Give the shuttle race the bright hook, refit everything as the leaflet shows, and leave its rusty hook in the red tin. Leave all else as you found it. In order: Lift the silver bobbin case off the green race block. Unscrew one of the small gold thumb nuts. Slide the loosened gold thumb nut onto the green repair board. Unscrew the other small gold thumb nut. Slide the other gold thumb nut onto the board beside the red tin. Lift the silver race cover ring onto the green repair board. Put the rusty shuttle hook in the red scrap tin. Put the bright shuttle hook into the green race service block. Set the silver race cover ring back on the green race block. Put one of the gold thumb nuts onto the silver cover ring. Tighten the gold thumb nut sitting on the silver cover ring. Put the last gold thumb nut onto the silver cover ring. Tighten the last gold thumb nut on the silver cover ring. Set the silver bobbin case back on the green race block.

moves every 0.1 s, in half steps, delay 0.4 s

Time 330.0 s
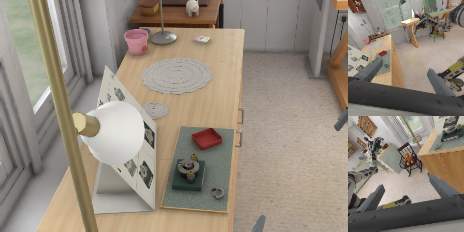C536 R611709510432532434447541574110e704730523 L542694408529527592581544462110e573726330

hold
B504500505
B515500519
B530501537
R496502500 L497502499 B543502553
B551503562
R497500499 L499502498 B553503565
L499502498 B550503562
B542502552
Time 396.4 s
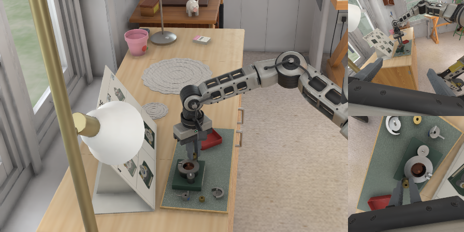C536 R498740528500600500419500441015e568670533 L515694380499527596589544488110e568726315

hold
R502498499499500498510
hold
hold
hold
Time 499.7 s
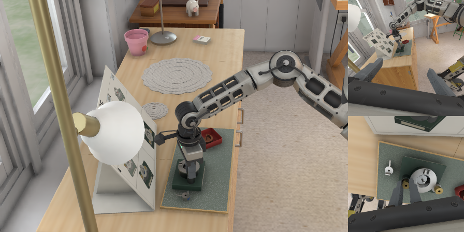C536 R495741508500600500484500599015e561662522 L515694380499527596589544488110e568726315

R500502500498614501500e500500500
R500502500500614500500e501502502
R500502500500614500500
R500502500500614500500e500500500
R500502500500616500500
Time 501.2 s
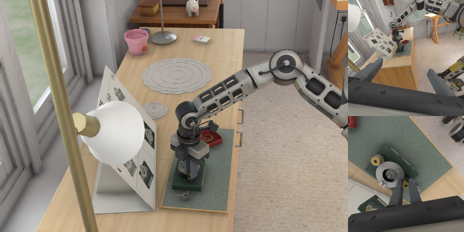C536 R495741508500600500571500430015e561660520 L515694380499527596589544488110e568726315

R500498500500452500500
R500500500500410500500
R500500500500390500500
R500500500500386500500e503520519
R500500500500384500500
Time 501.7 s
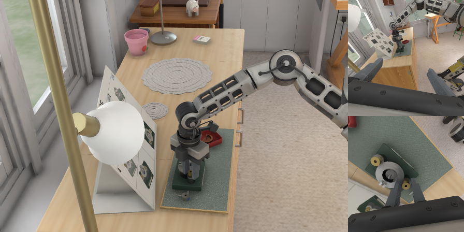C536 R495741508500600500573500431025e561660520 L515694380499527596589544488110e568726315

R498500501500384500500
R500500500500384500500
R500500500500384500500e501516511
R500500500500384500500
R500500500500386500500
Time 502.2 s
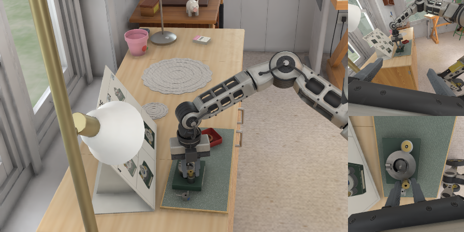C536 R495741508500600500598500518025e562664524 L515694380499527596589544488110e568726315

R500500500501386502500e501516511
R500500500500384500500
R500500500502384499500
R500498500500386500500
R500500500500386500500
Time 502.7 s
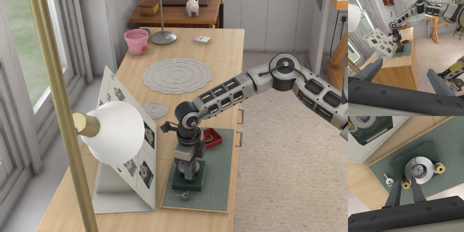C536 R495741508500600500532500595025e562667526 L515694380499527596589544488110e568726315

R500502500500384500500
R500500500500384500500
R500500500500384500500e500492496
R500500500502384499500
R499498498502384499500
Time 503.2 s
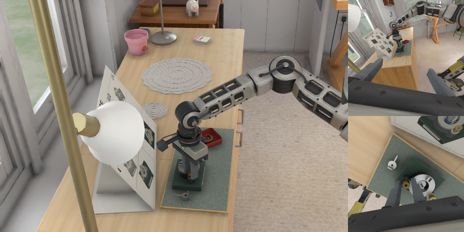C536 R495741508500600500434500575025e562670528 L515694380499527596589544488110e568726315

R500500500500386500500
R501500502500386500500e501500502
R500500500500384500500
R499498498502384499500
R500500500502384499500e499498498
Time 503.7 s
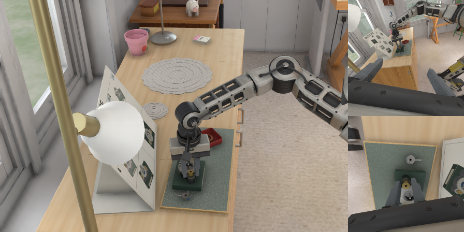C536 R495741508500600501402500478025e562670528 L515694380499527596589544488110e568726315

R500500500500392500500
R500500500500432500500
hold
R500500500500496500500
hold
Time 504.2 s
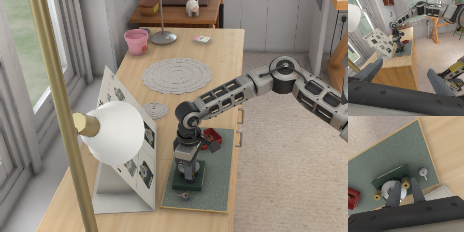C536 R495741508500600501471500404025e562670528 L515694380499527596589544488110e568726315

hold
R500500500500500500475
hold
hold
hold
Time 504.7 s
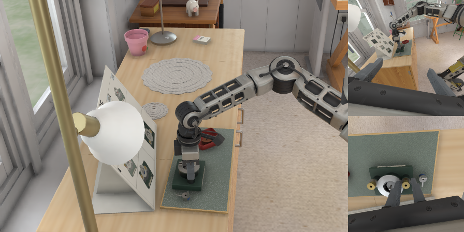C536 R495741508499600500501500400025e563670528 L515694380499527596589544488110e568726315

R500500500500508500500
R500500500500548500500
R500500500500590500500
R500500500500610500500
R500500500500612500500
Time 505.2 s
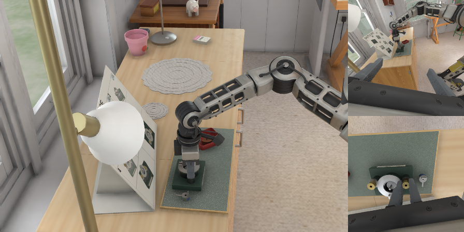C536 R495741508499600500501500400015e563670528 L515694380499527596589544488110e568726315

R500500500498614501500e497492495
R500500500498614501500
R500500500498614501500
R500500500498614501500
R500502500498614501500
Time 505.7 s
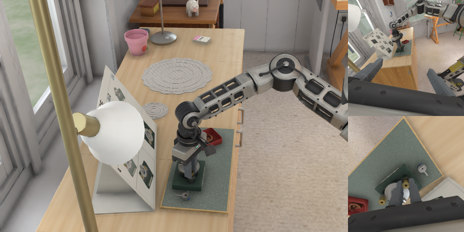C536 R495741508500600501433500426015e562667526 L515694380499527596589544488110e568726315

R500502500498614501500e500488491
R500502500500614500500
R500502500500614500500e498490492
R500502500501616502500e500498500
R500502500501616502500
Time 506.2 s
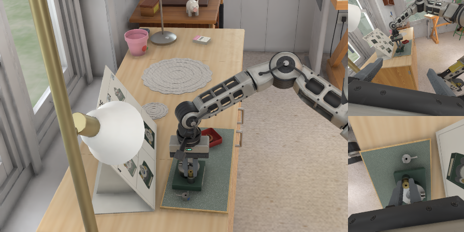C536 R495741508500600500402500521015e561664524 L515694380499527596589544488110e568726315

R500502500500614500500e500502500
R500502500500614500500e501502502
R500502500500614500500e500504504
R500502500500614500500
R500502500501614502500e500500500
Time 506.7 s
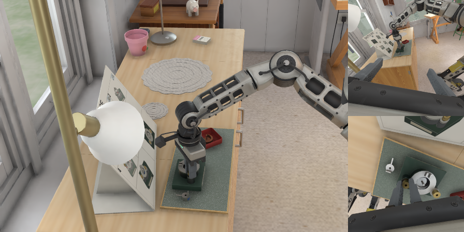C536 R495741508500600500470500595015e561662522 L515694380499527596589544488110e568726315

R500502500501614502500
R500502500500614500500e501502502
R500502500498614501500
R500502500498614501500e502504504
R500502500500614500500e501502502
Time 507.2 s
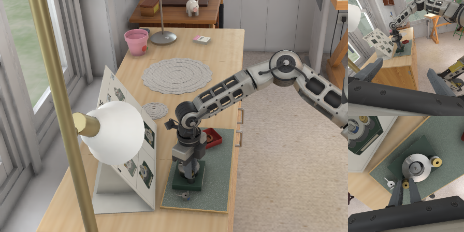C536 R495741508500600501567500574015e561662522 L515694380499527596589544488110e568726315

R500502500500616500500e500506504
R500502500500608500500
R500502500500568500500
hold
R500502500500504500500
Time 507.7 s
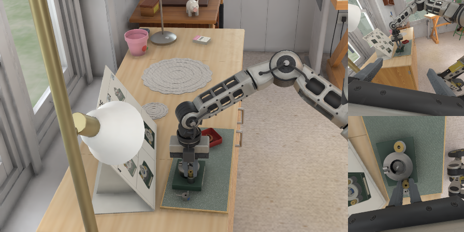C536 R495741508500600500598500479015e561662522 L515694380499527596589544488110e568726315

hold
hold
R500502500500498500510
hold
hold
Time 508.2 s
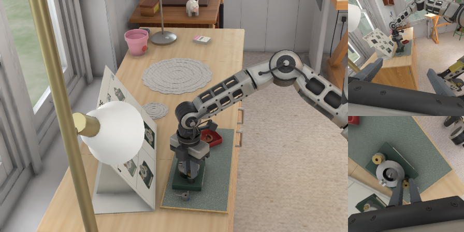C536 R495741508500600501575500434015e561661521 L515694380499527596589544488110e568726315

hold
R500498500500492500500
R500498500500452500500e504510512
R500500500500410500500
R500502500500388500500
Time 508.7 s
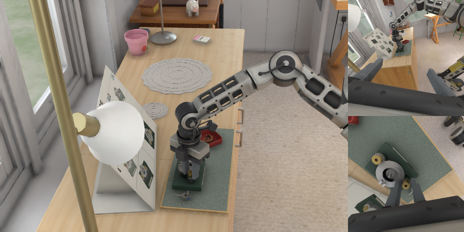C536 R495742508500600501575500434025e561661521 L515694380499527596589544488110e568726315

R500500500500384500500
R500500500500382500500e503518514
R500500500500382500500
R498500501500384500500
R500500500500384500500e501518511
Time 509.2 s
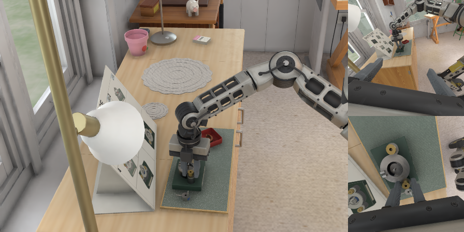C536 R495741508500600500598500482025e561664523 L515694380499527596589544488110e568726315

R500500500500384500500
R500500500500384500500
R500500500500382500500
R500500500500382500500
R500500500500384500500
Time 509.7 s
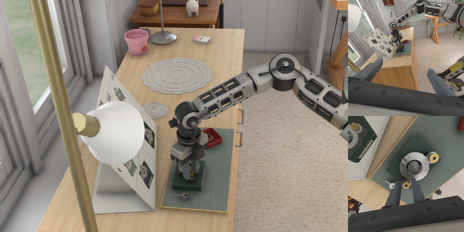C536 R495741508500600500563500578025e562668526 L515694380499527596589544488110e568726315

R500500500500384500500
R500502500500382500500
R500500500500382500500e501494497
R500500500500384500500
R500498500501384502500
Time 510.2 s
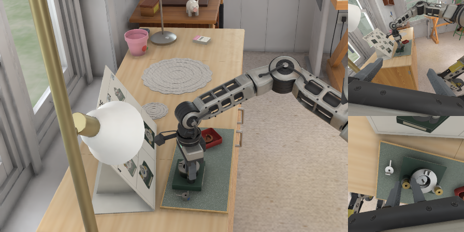C536 R495741508500600500462500592025e562670528 L515694380499527596589544488110e568726315

R501502502502384499500e500500500
R500500500502382499500
R499498498500382500500
R500500500500390500500e499496498
R500502500500432500500
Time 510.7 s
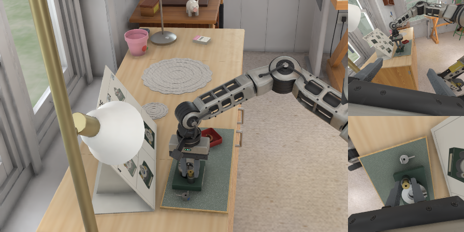C536 R495741508500600500401500511025e562670528 L515694380499527596589544488110e568726315

R500500500500474500500
hold
hold
R500500500500500500475
hold
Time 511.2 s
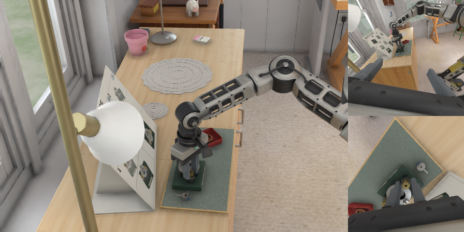C536 R495741508499600500432500426025e562670528 L515694380499527596589544488110e568726315

hold
R500500500
R500500500500508500500
R500500500500544500500
R500500500500580500500
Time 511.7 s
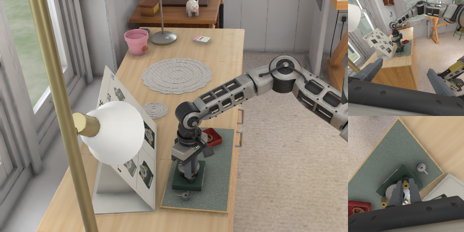C536 R495741508499600500434500425015e562670528 L515694380499527596589544488110e568726315

R500500500500598500500
R500500500500602500500
R500500500500604500500
R500500500500604500500
R500500500500604500500
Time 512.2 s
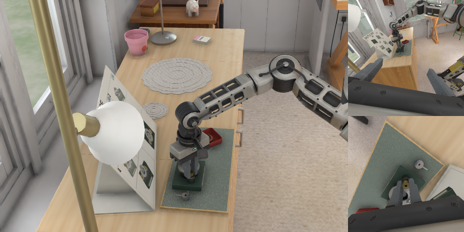C536 R495741508500600500415500448015e562668527 L515694380499527596589544488110e568726315

R500500500500604500500e501490493
R500500500498602501500
R500500500498602501500
R500500500500604500500
R500500500500604500500e501496497
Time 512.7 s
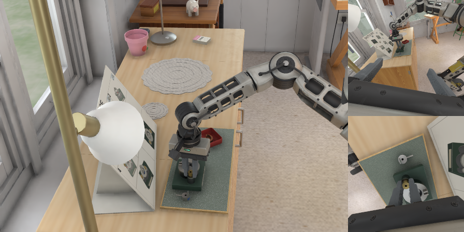C536 R495741508500600501408500538015e561664524 L515694380499527596589544488110e568726315

R500500500500604500500
R500500500500602500500e501502502
R500500500500602500500e502502504
R500498500500604500500e502502504
R500498500500604500500e500500500
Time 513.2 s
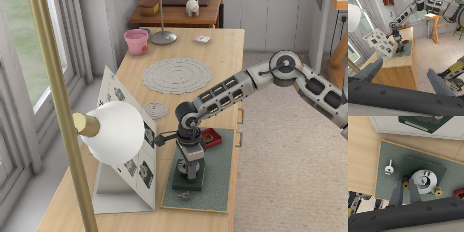C536 R495741508500600500477500597015e561662522 L515694380499527596589544488110e568726315

R500498500500604500500e501498497
R500498500500604500500e500500500
R500498500500600500500
R500498500500588500500e500500500
R500498500500574500500e502504504
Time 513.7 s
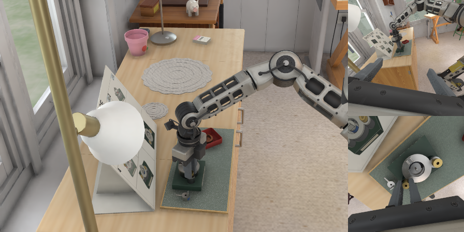C536 R495742508500600500566500575015e561662522 L515694380499527596589544488110e568726315

R500498500500556500500
R500498500500540500500
R500498500500524500500
hold
hold
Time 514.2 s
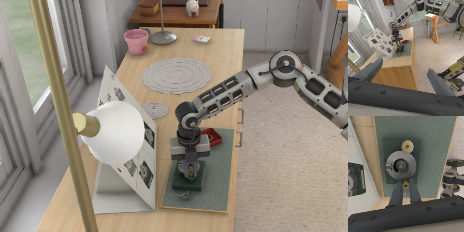C536 R495742508500600500600500503015e561662522 L515694380499527596589544488110e568726315

R500498500501502502511
hold
hold
R500496500
R500488500
